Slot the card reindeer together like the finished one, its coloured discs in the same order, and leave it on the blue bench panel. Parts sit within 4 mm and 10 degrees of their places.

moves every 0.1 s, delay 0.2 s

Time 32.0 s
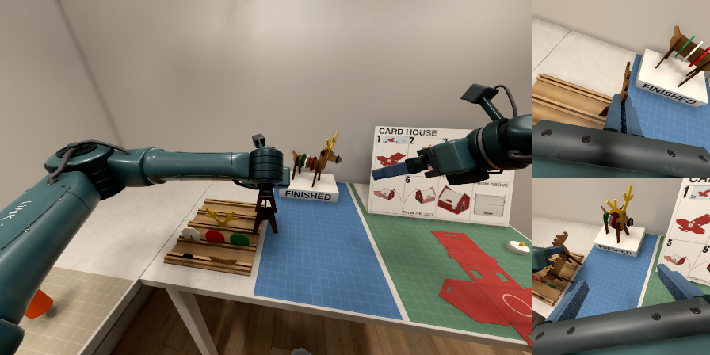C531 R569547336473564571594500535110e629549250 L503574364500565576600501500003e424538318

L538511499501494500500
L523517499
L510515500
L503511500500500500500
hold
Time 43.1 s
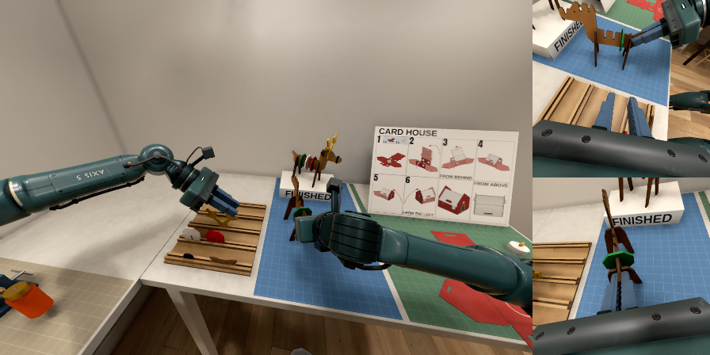C531 R526588338491564576599501511003e603568282 L477579340576565497496500400025e382546292

L447504495500506500500
L449507496500506500500
L464515497499504500500
L479521498499502501500
L491515499500501501500
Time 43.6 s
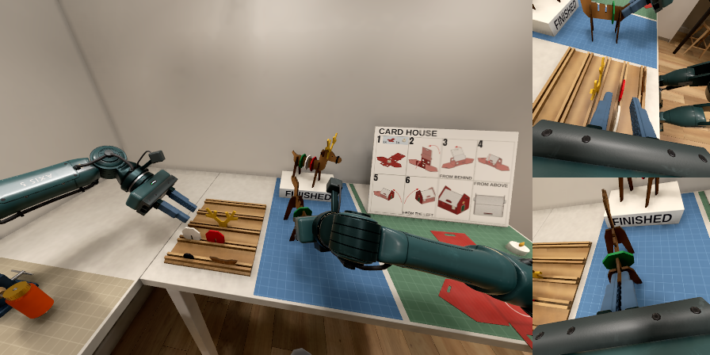C531 R526588338491564576599501511003e603568282 L449582338576564489486501401029e373547277

L497505500
L500501501
hold
hold
hold
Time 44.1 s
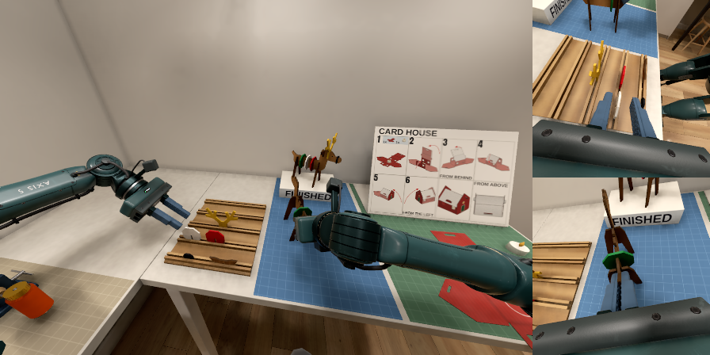C531 R526588338492564576599500511003e603568282 L445587338576564488484500401029e373548276

L500509500500500500494
L501519500500500500489
L501521500
L500517500
L500509500
L500503499
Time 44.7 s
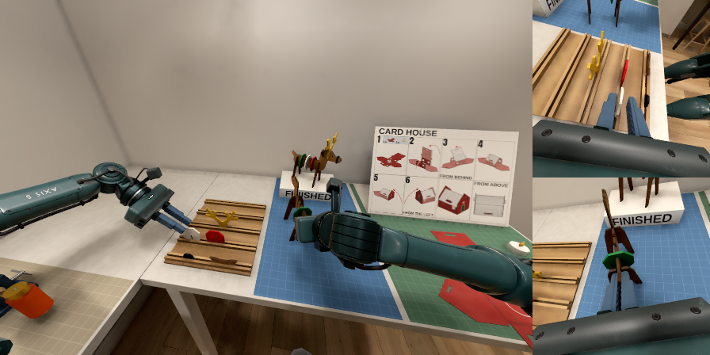C531 R526588338492564576599500511003e603568282 L446593338576564488484500401018e373549276

hold
L500500500500500500482
hold
hold
hold
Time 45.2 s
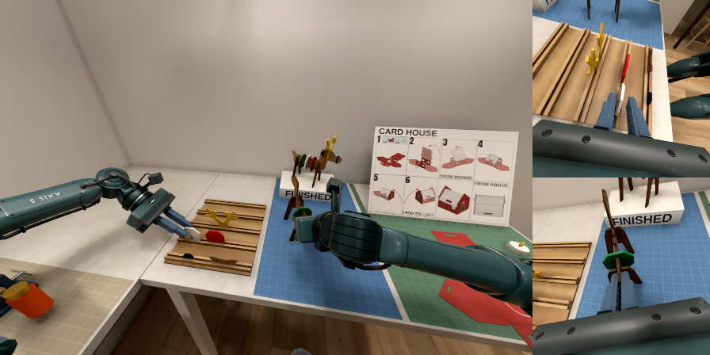C531 R526588338491564576599500511003e603568282 L445595338576564488484500401016e373550276

hold
hold
L500484500
L500466500e498490499
L502453501
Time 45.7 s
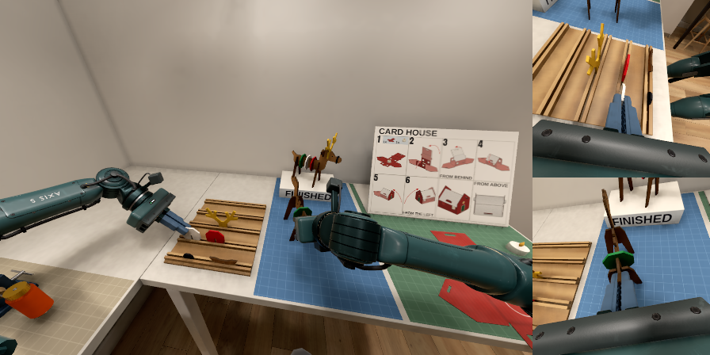C531 R526588338492564576599500511003e603568282 L446595338576564488484500401003e373550276

L505450502
L519455503500498500500
L535466506500496500500
L546480508500495500500
L552493509500494499500
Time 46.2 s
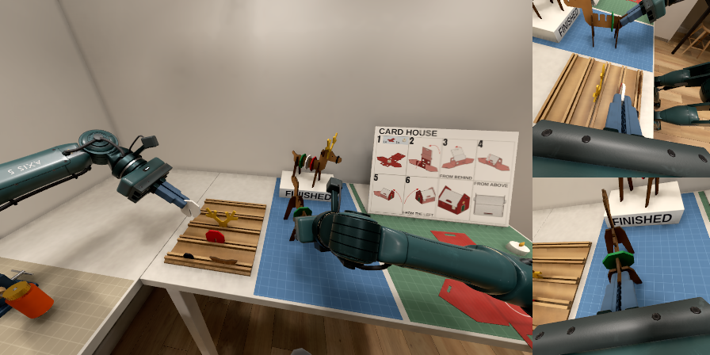C531 R526588338492564576599500511003e603568282 L451571339576565490486500401003e373545278

L555499509500493499500e518496526
L555500509500493500500e520495528
L555499509500493500500e524494529
L554500509500493499500e527493529
L554500510501493500500
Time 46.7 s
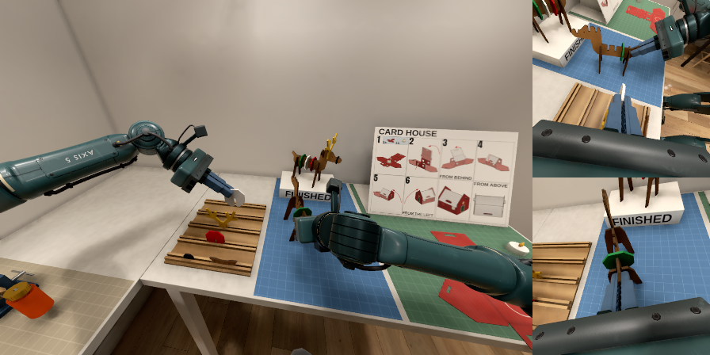C531 R526588338492564576599500511003e603568282 L481567343576564498498500400003e383543292

R500500500 L554500510501494500500
L554502509500495500500
L552503508500495500500
L545504507
L535504506
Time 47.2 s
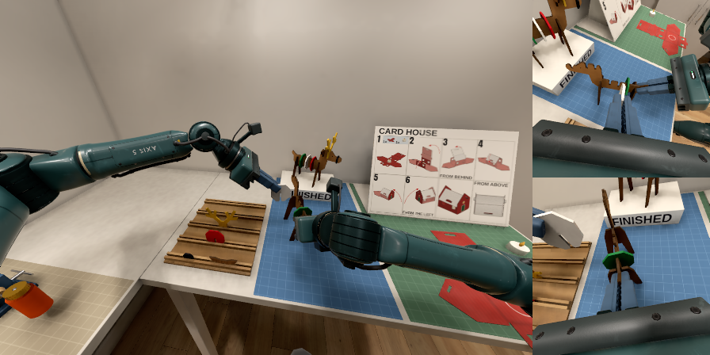C531 R526588338492564576599500511003e603568282 L511567348576564506509499400003e400539308

L518503504
L505501501
L500500500
hold
L500501500
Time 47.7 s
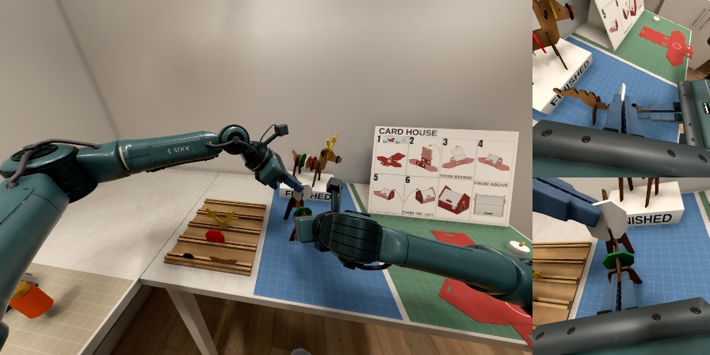C531 R526588338492564576599500511003e603568282 L523568350576564508510499401003e413537315

L500505500501499499500
L500511500
L499515500500500500500e499504500
L499516500e499504500
L500515500e499505500
L500515500
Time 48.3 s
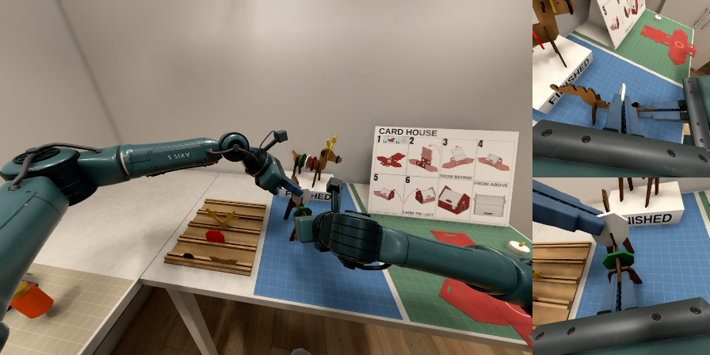C531 R526588338491564576599500511003e603568282 L523572350577564509511500401003e412539314

L500514500500500501500
L500511500
L500510500
L500511500
L500511500
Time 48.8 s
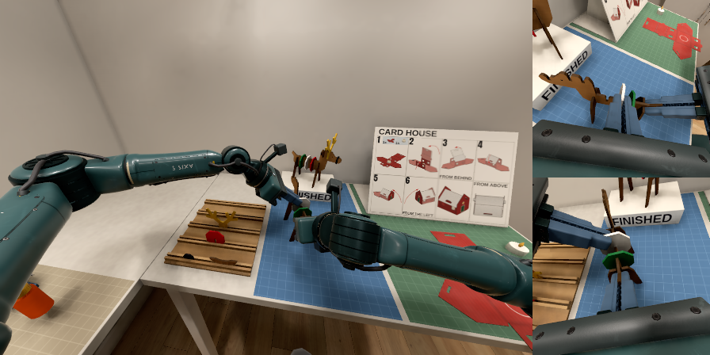C531 R526588338492564576599500511003e603568282 L523580350576564509511500401003e412542315

L500510500500500501500
L501507500
hold
hold
L500503500499500501510
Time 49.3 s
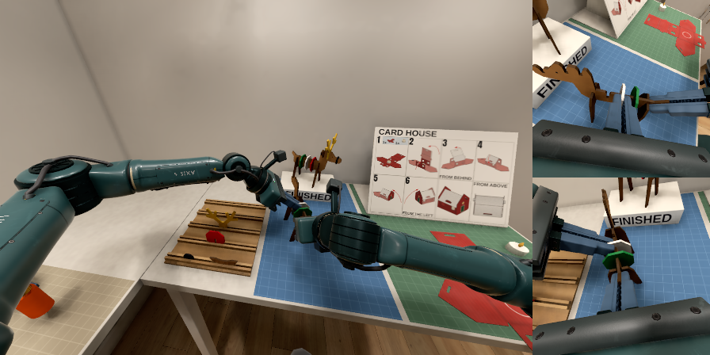C531 R526589338492564576599500511003e603568282 L523584350576564509511501401003e412544315

L500501500
hold
L500498498
L493490498
L483483498500500500503
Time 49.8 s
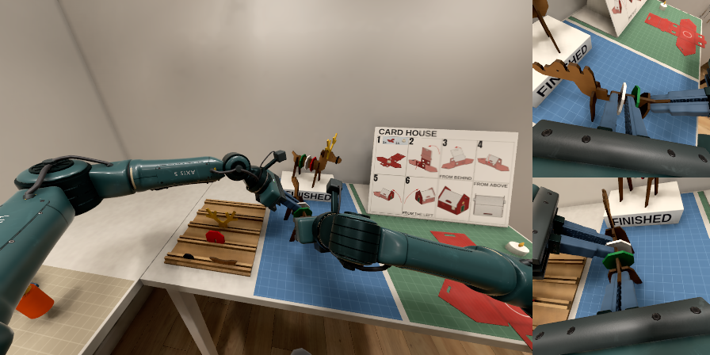C531 R526588338492564576599500510003e603568282 L523584350576565508511500401013e412544315

L470486495500503500500
L461494491500505500503
L455499488500506500500
L452500487500507500504
L451502487500507500500
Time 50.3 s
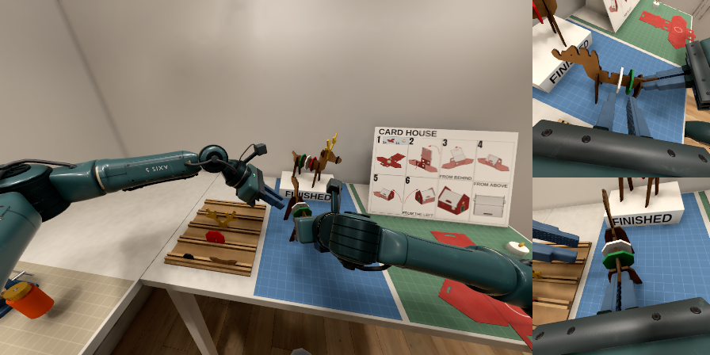C531 R526588338491564576599500511003e603568282 L508579347576565505506500400019e402544309

L451502488499507500503
L451502488499507500500
L451502487500508500503
L452504487500508500500
L455508488499506500500
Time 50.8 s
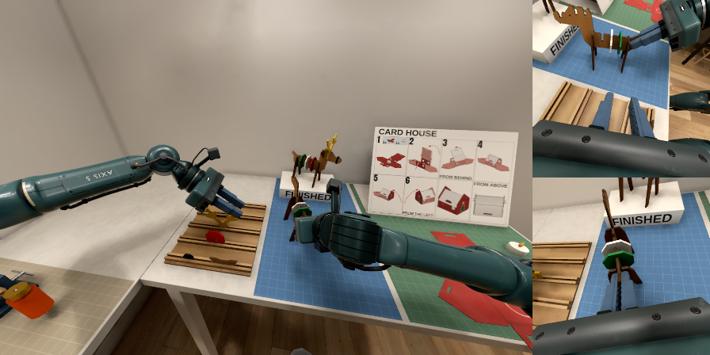C531 R526588338491564576599500511003e603568282 L481580340576564495494500400029e384547294

L467516492499504500500
L481520496500503500500
L492514498
hold
hold
